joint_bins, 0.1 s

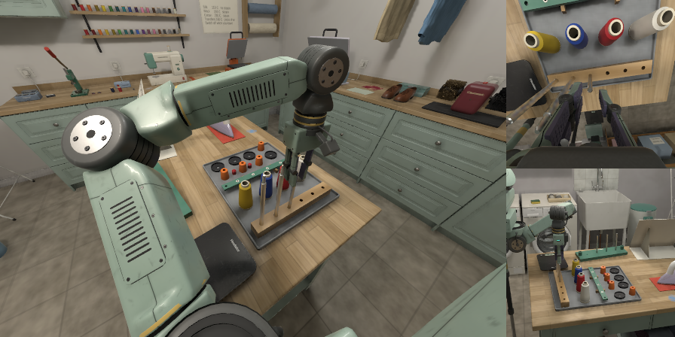R joints -19 116 65 111 56 102 78, 493 -276 1057, 0 0 -100, 0 -100 0, 28. Torso joints 619. Base. Head -24 40. Camera 234 -34 1358, 70 -31 -64, -40 -91 0

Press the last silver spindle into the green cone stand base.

128 125 131 133 131 124 126 60 128 128 128 128 128 128
